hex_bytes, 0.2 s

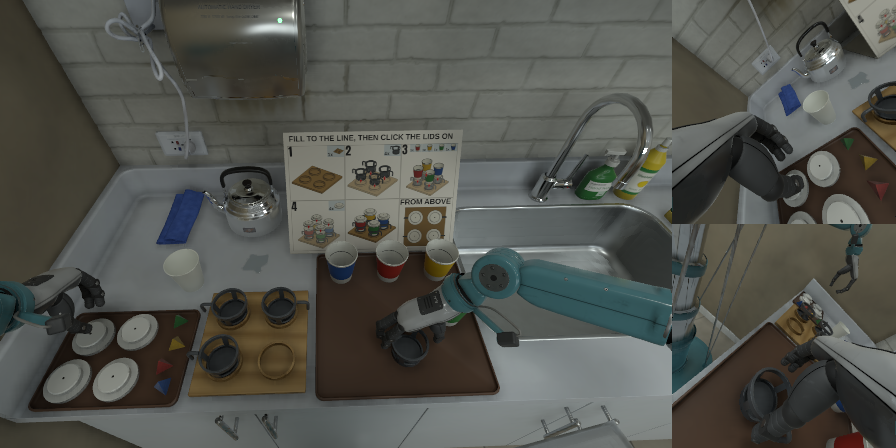R 144 609 268, 0 100 0, -100 0 -3, 88, tips 15 -5 125, 24 98 126, 6 98 125. L -420 513 269, 0 100 0, 21 0 -98, 32, tips 15 -23 124, 23 -70 125, 6 -70 125. Base. Head -12 47. Camera 676, 0 73 68, 100 0 0

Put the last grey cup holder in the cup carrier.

8008018668008008004E28018638017FF79B801800794800800800800800800800AAC800800800800800800800800800800800800800800
